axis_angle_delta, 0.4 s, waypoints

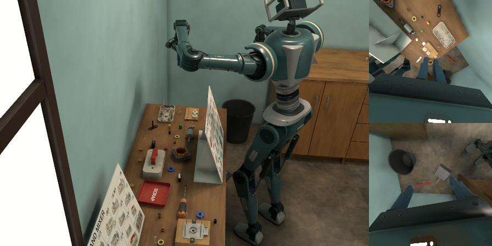R 498 -460 130, -1 -1 -100, -83 55 1, 92. L 453 317 363, 0 0 -100, 97 -24 0, 13. Base. Camera -889 1630 1275, 58 -59 -56, -70 -71 2

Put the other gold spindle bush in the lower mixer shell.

right position: 0.0 0.0 0.0
left position: 5.0 4.4 -12.3; rotation: 0.03 -0.06 -1.00 6.3; gripper: 0.0
base: 0.0 0.0 0.0
